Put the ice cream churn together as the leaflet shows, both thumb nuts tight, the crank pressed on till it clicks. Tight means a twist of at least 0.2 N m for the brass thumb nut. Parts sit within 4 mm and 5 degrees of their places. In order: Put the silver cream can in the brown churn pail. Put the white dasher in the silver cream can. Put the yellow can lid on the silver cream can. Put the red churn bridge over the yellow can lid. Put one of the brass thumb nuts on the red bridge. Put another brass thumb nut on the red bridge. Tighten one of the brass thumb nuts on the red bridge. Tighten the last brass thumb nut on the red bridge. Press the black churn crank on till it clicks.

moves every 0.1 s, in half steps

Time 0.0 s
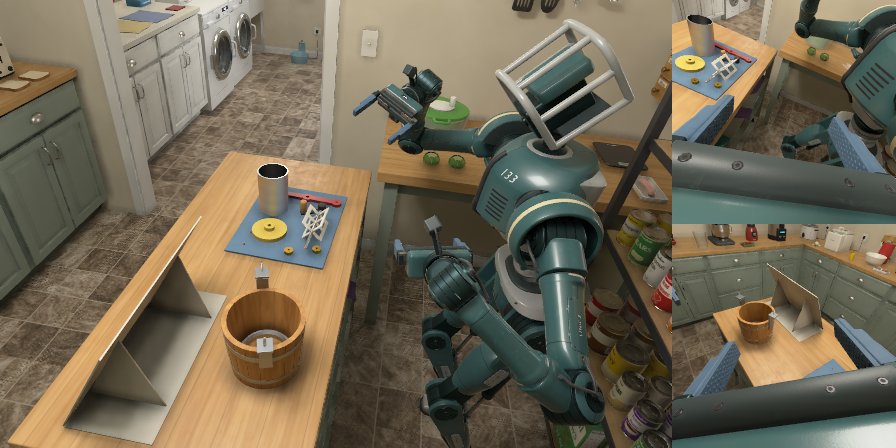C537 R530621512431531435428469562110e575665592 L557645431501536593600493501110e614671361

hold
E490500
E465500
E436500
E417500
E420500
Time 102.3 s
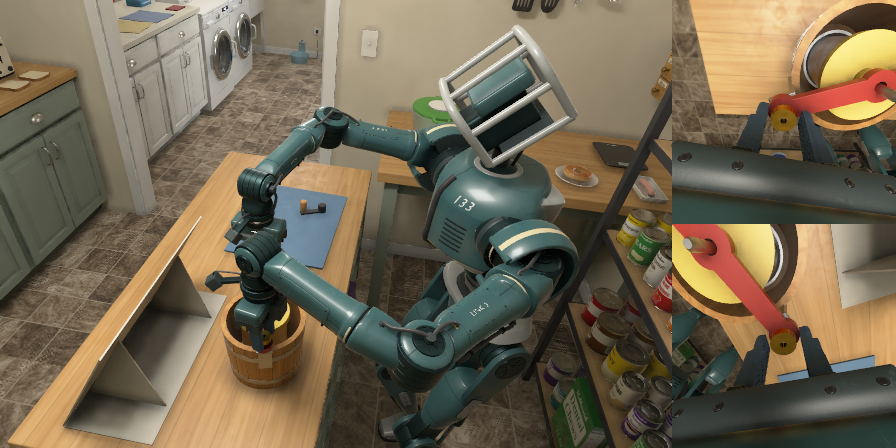C537 R468680445500600500403500526036e504622511 L477678391500600500534500594036e541638355

R500500500498390500500 L500500500500390500500e500494500
R500500500500388500500 L500500500500390498500
R500500500500388500500 L500500500498390498500
R500500500498390500500 L500502500498390500500
R498500500498390500500 L500500500498390500500
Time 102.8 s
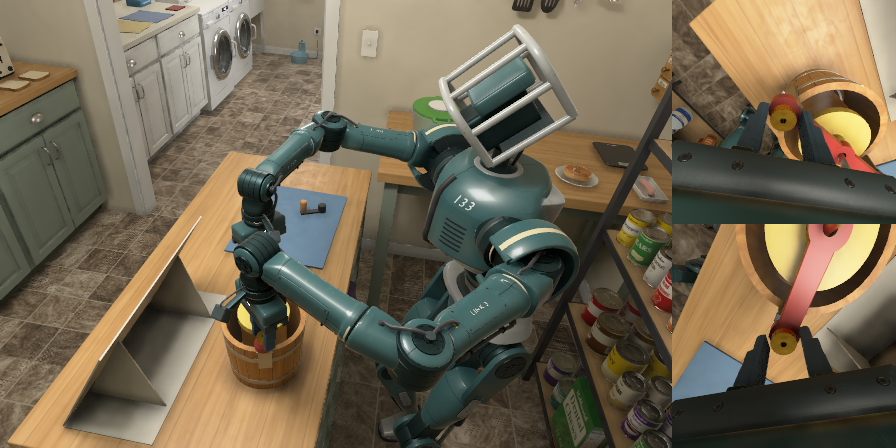C537 R468680445500600500432500426036e503625512 L477678391500600500432500574036e541637355

R500500500498388500500e500502500 L500500500500388500500
R500500500500388500500 L500500500500388500500
R500498500500390500500 L500500500498388500500
R500500500498390500500 L500498500498390500500
R500500500498390500500 L500500500500390500500
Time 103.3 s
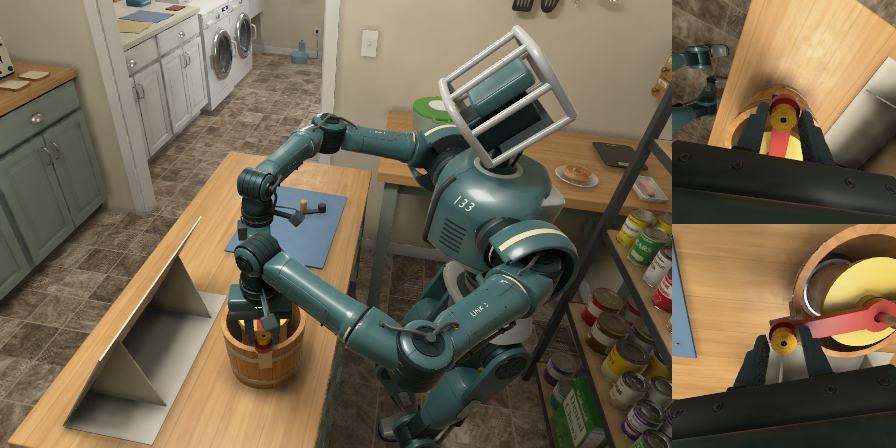C537 R468680445500600500526500403036e503626512 L477678392500600500402500483036e541638355

R500500500498396500500 L500502500500396500500
R500500498500434500500 L500500500500434500500
R500502500500474500500 L500500500500474500500
hold
R500500500500500500464 L500500500500500500464
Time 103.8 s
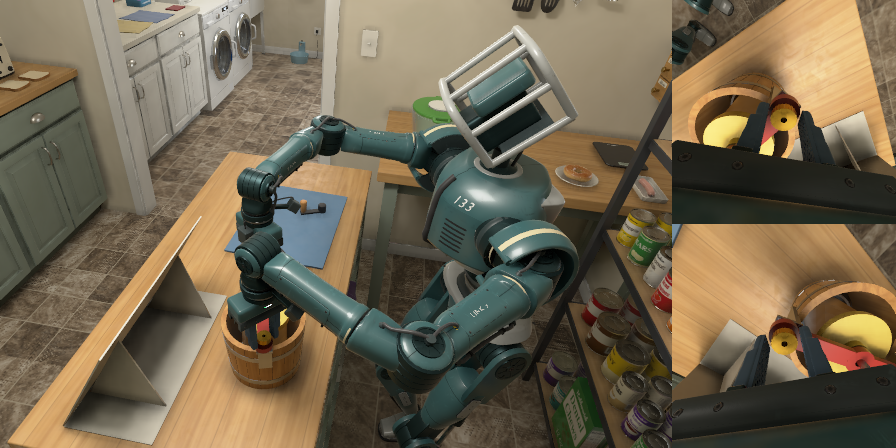C537 R468680445500600500569500427036e503628512 L477678391500600500422500438036e541638355

hold
hold
hold
hold
hold
R498500502500546500500 L500500500500548500500
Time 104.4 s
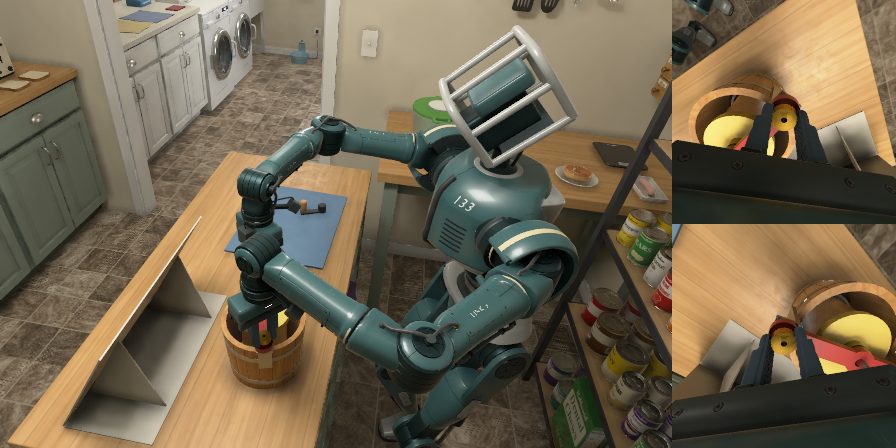C537 R468680445501600500569500427025e503627512 L477678391500600500422500438026e541638355

R498500502502594500500 L500500500500594500500
R498500502502616500500 L500500500500614500500
R500500502502616500500e502486500 L500500500500614500500
R500500500502616500500 L500500500502616500500
R500500500502618500500 L500500500502618500500
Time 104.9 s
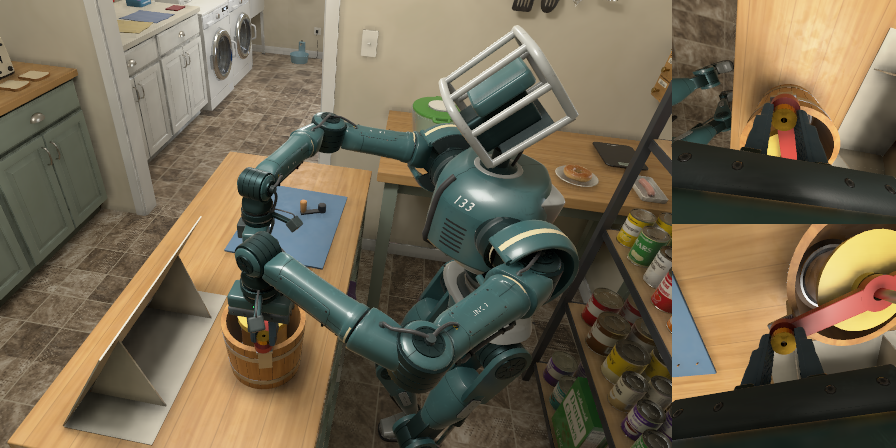C537 R468680445500600499481499402025e503625512 L477678391500600500404500527026e541638355

R500500500502616500500 L498500500502616500500
R500500500502616500500 L498500500500616500500
R500500500502616500500 L498500500502616500500
R500500500502616498500 L498500500502616500500
R500500500502616498500 L498500500502616502500
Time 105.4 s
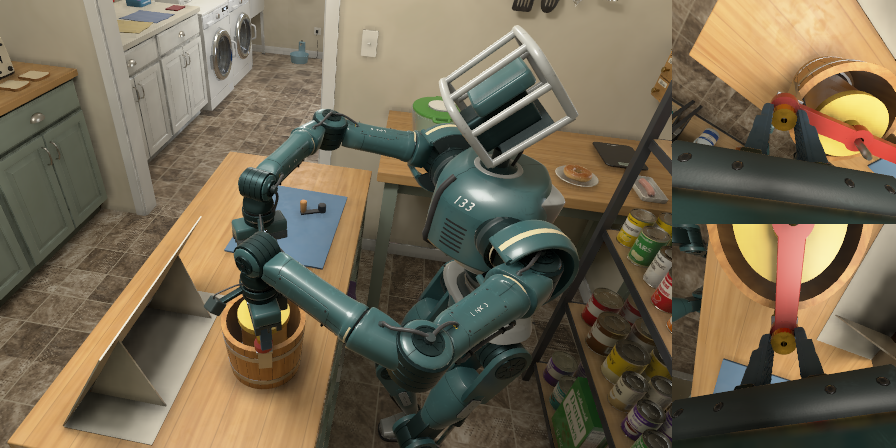C537 R468680445499600499406499467025e503624512 L477678391501600500475500597026e541638355

R500500500502616498500e503484494 L498500500502616502500
R500500500502616498500 L498500500502616500500
R500502500502618498500 L498500502502618500500
R500502500502618498500 L498500502502618500500
R500502500502616498500 L498500502502616500500
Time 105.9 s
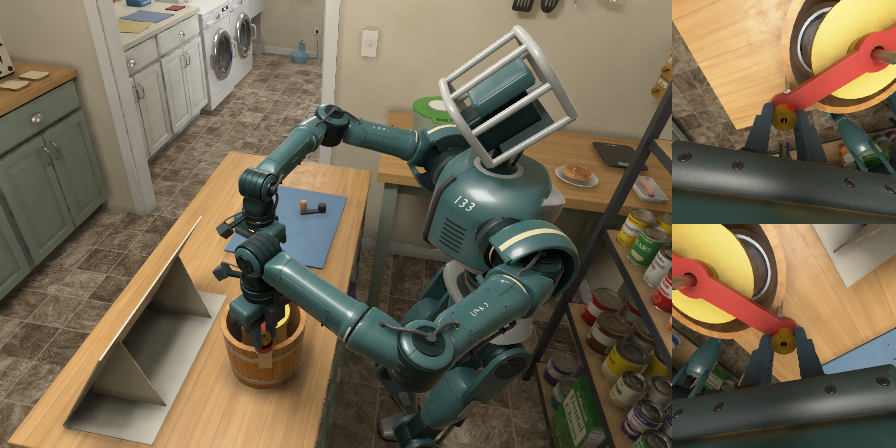C537 R468680445500600500424500565025e504620511 L477678391500600499571501570026e541638355

R498502498502616498500 L498500502504616500500
R498502500502618498500 L498500502504618500500e502494498
R498502500502616500500 L498500502502616498500
R498502500502616500500 L500500502502618498500
R500502500502616500500 L500500502502618500500
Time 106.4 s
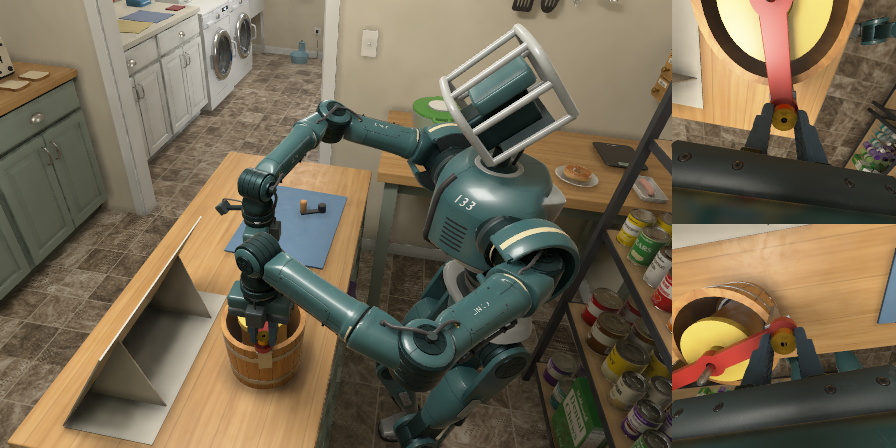C537 R468680445500600500518500598025e505617510 L477678391500600500596500474026e541637355

R498502500502618500500 L500500502502618500500
R500502500504616500500e509482489 L500500502502616500500
R500502500504614500500 L500500502502614500500
R500502500504616500500 L500500502502616500500
R500502500502612498500 L500500502502612500500
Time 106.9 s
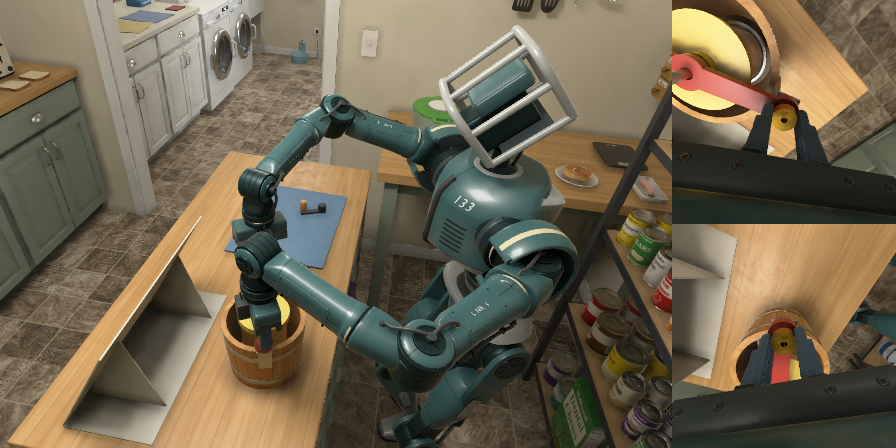C537 R468680445499600500590501543025e507613509 L477678391500600500535500406026e541637355

R500502502502586498500 L500500502502586500500
R500502502502556498511 L500500502502556500511
R500502500502528498500 L500500502502528498500
R500500500 L500500500502510498500
L500500498500502500500
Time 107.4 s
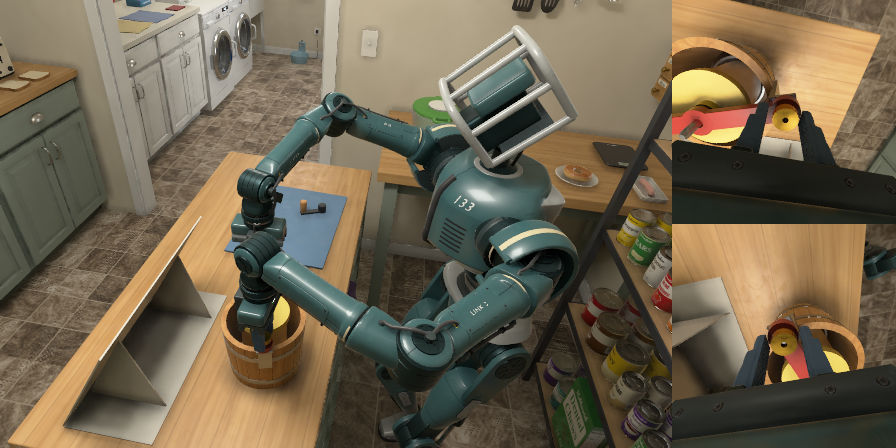C537 R468680445500600500599500488036e507611507 L477678392500600500479500402037e541637355

R500500500500500500500
L500500500
hold
hold
R500500500498454500500 L500500500500454500500
R500500500498410500500 L500500500500410500500
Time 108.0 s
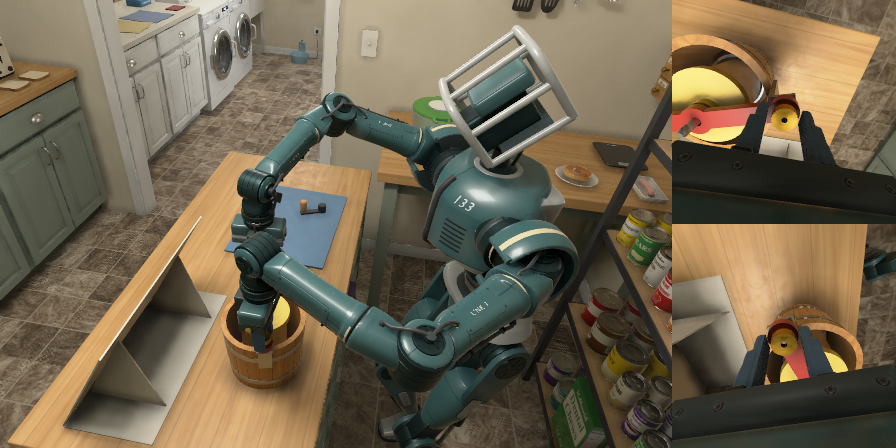C537 R468680445500600500600500490036e507612508 L477678391500600500482500402037e541637355

R500500502498388500500 L500500500500388500500
R500500500500388500500 L500500500498386500500
R500500500498386500500e496508500 L500500500498386500500e500494500
R500500500498386500500 L500500500500388500500
R500498500498386500500 L500500500500386500500
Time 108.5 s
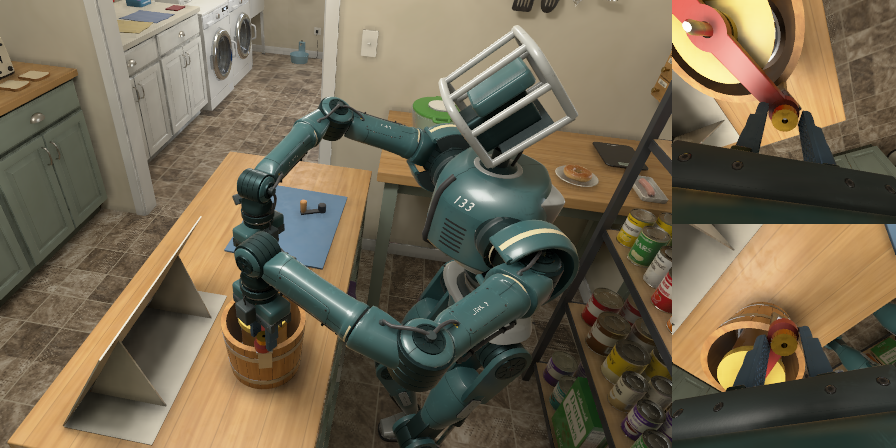C537 R468680445500600500554500584036e506615509 L477678392500600500579500439037e541637355

R500500500498388500500 L500500500500388500500
R498500500498388502500 L500500500498388500500
R500500500498388502500 L500500500498388500500
R500500500498388500500 L500500500500388500500
R500500500500386500500 L500500500500386500500
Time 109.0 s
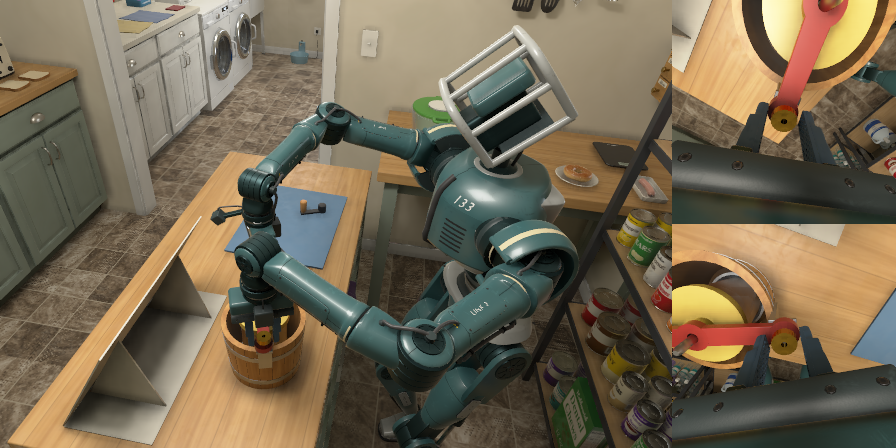C537 R468680445500600500457500590036e505619511 L477678392500600500594500535037e541637355

R500500500500388500500 L500500500500386500500
R500500500498388500500 L500500500498388500500
R500500500498386500500 L500500500498386500500
R500500500498386500500 L500500500500388500500
R500500500498388500500 L500500500500388500500
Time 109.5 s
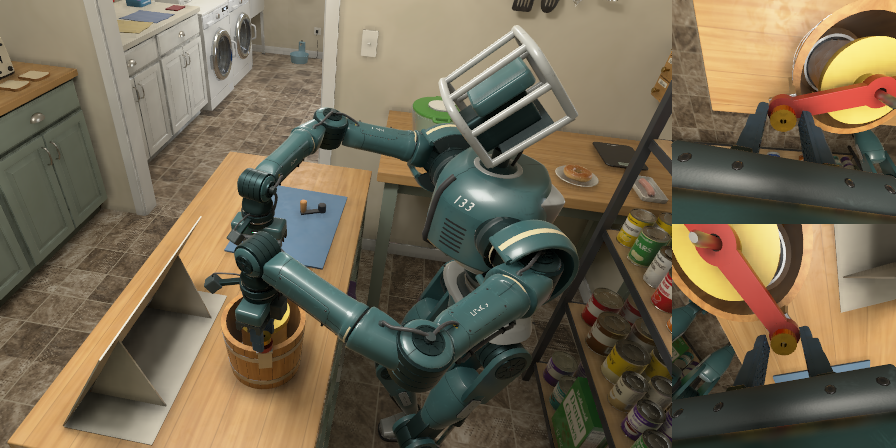C537 R468680445500600500401500510036e504623511 L477678392500600500519500598037e541638355

R500500502500388500500e498506500 L500500500500388500500
R500500500500388500500 L500502500498388498500
R500500500498388500500 L500502500498386498500
R500500500498388500500 L500500500498386500500
R498500500498388500500 L500498500500388500500
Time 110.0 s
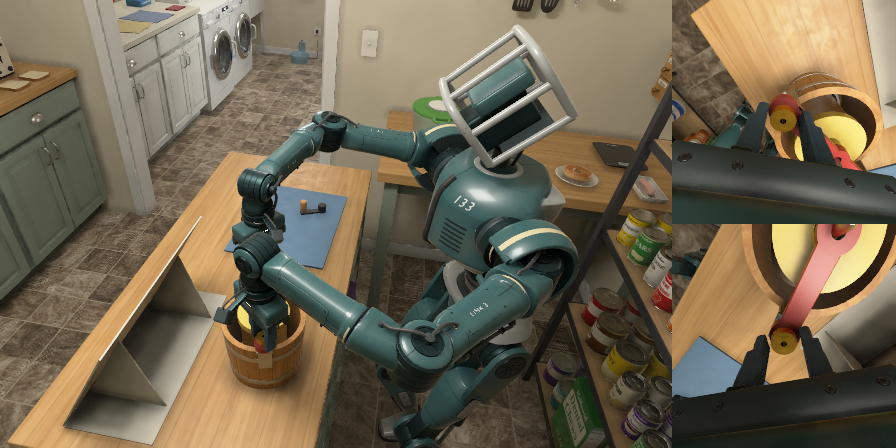C537 R468680445500600500438500421036e503625512 L477678392500600500427500568037e541638355

R500500500500386500500 L500500500500388500500e504496498
R500500500498386500500 L500502500498386500500
R500500500498386500500 L500500500498386500500
R500500500498394500500e500500500 L500500500500394500500
R500500500500434500500 L500500500500434500500
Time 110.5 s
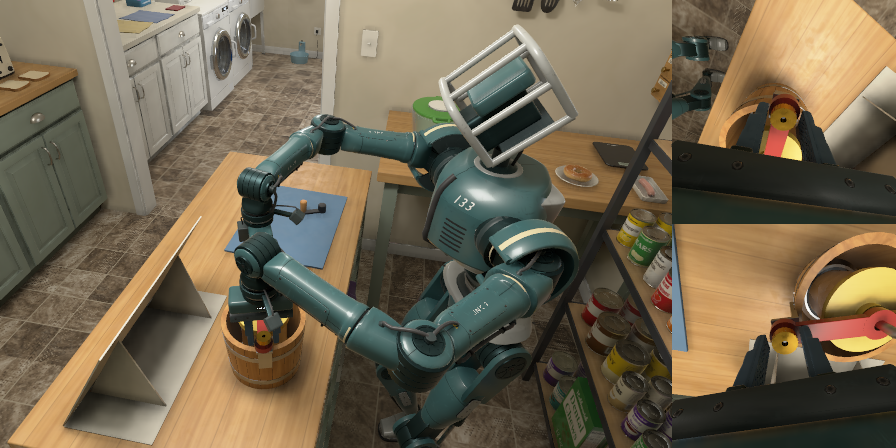C537 R468680445500600500533500406036e503627512 L477678392500600500403500475037e541638355

R500500498500474500500 L500500500500474500500
hold
R500500500500500500464 L500500500500500500464
hold
hold
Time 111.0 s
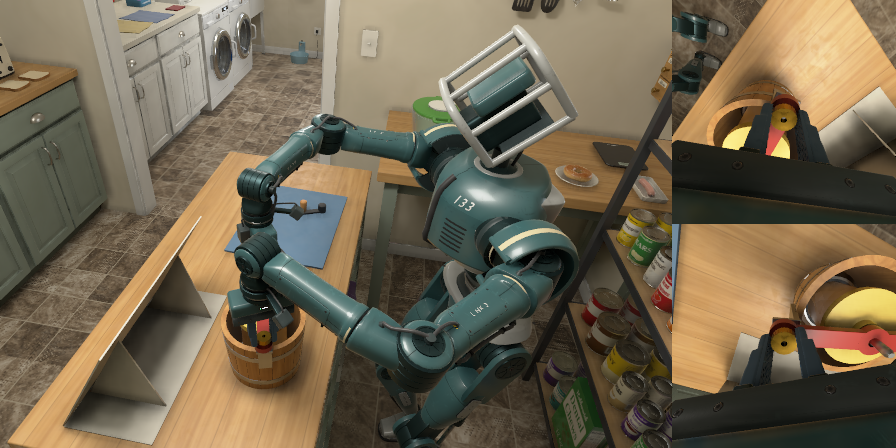C537 R468680445500600500544500410026e503627512 L477678392500600500407500464026e541638355

L500500500
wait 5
L502500500
hold
hold
R498500502500542500500 L502500500500542500500
R500500502502584500500 L502500500500584500500
R500500502502606500500 L502500500500606500500
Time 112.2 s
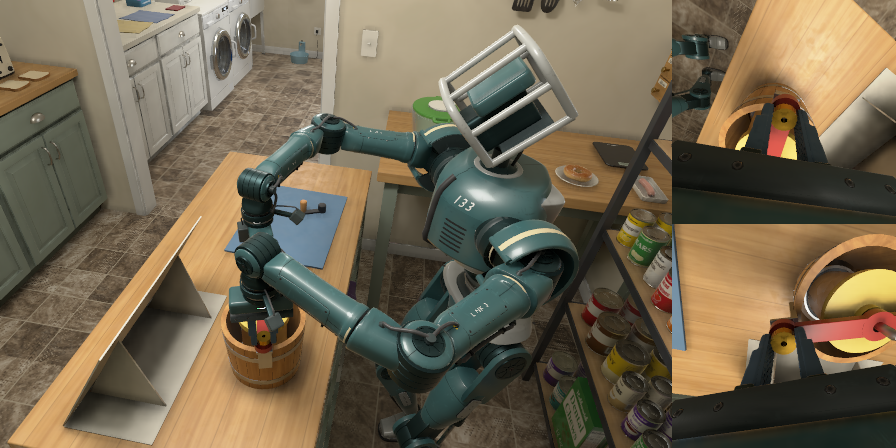C537 R468680445500600500517500402025e503626512 L477678392500600500400500491026e541638355

R500500502502606500500 L500500500500606500500
R500500500502604500500 L500500500502604500500
R500500500502604500500 L500500500502604500500
R500500500504606500500 L500500500502606500500
R500500500502606498500 L500500500502606500500
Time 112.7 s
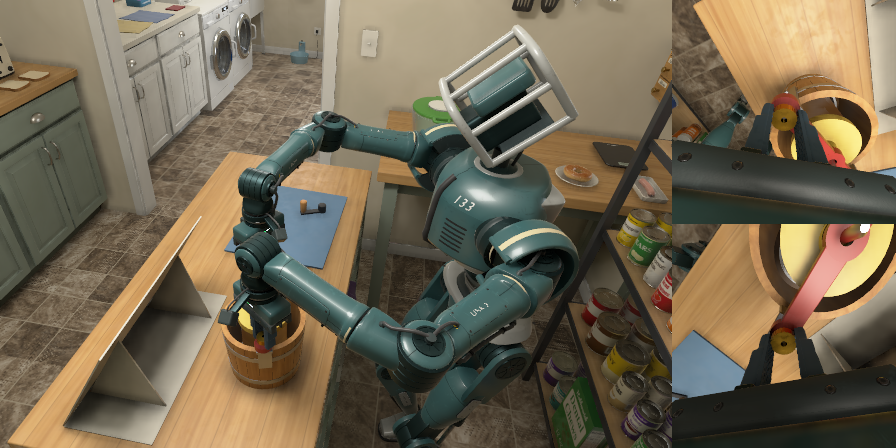C537 R468680445500600500430499429025e503625512 L477679391500600500435500576026e541638355

R500500500502606498500 L500500500502606500500
R500500500502606498500e504486496 L500500500502606500500
R500500500502604500500 L500500502502606500500
R500500498502604500500 L500500502502604500500
R500500498502606498500 L500500502502606500500
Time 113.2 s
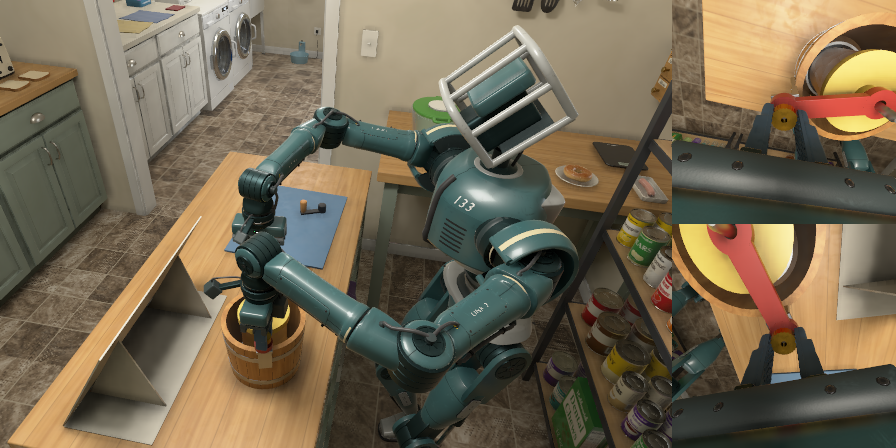C537 R468680445500600500401500515025e504622512 L477679391500600499524501597026e541638355

R498500498502606498500 L500500502504606500500
R498500498500606500500 L500500502504606500500
R498500498500604500500 L500500502502604498500
R500500498502604500500 L500500502502606498500
R500500500502606500500 L500500502502606498500
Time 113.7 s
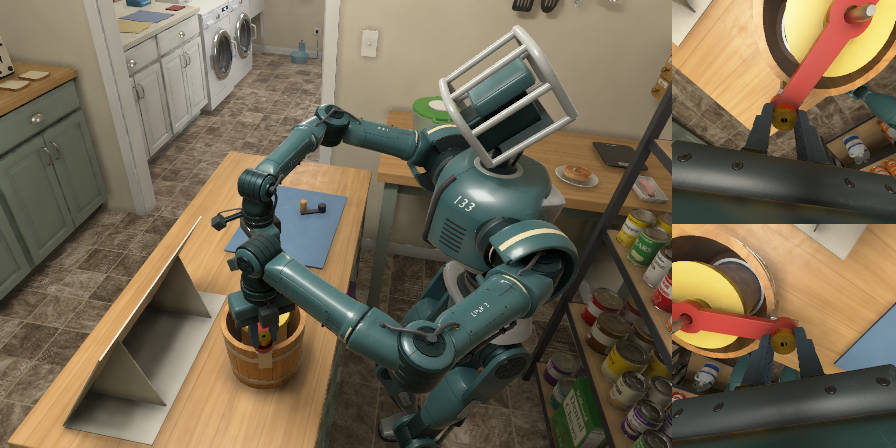C537 R468680445500600500454500589025e504620511 L477679391500600499593501538026e541638355

R500500500502606500500e506482495 L500500502502606498500
R500502500502604500500 L500500502502604498500
R500502500502594500500 L500500502502596500500
R500502500502584500500 L500500500502584500500
R500500500502576500500 L500500500500574500500
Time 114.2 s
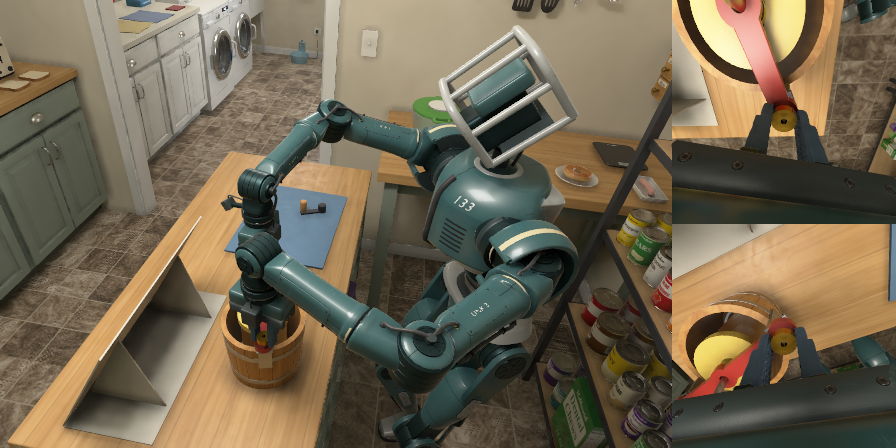C537 R468680445500600500537500593026e505617510 L477679392500600500589500455026e541638355

R500500500500574500500 L500500500500574500500
R498500500500576500500 L500500500500576500500
R500500500502576500500 L500500500500576500500
R500500502502574500500 L500500500500574500500
R500500500502568500500 L500500500500568500500
